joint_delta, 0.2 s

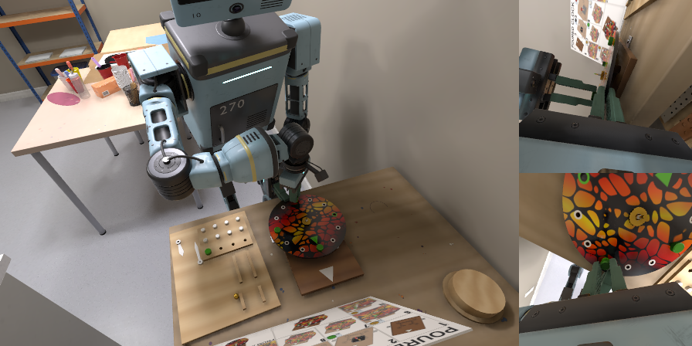R joints 100 19 -87 102 -102 91 -127, 437 -29 60, 1 0 -100, 50 -87 0, 17. L joints 24 4 -64 104 -80 -61 -13, 413 -47 34, 100 -8 0, 0 -1 -100, 6. Torso joints 447. Base. Camera 873 -361 685, -65 33 -69, 51 85 -8

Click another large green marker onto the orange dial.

R497500497497496497497491 L499500501500503500501494 B500500500
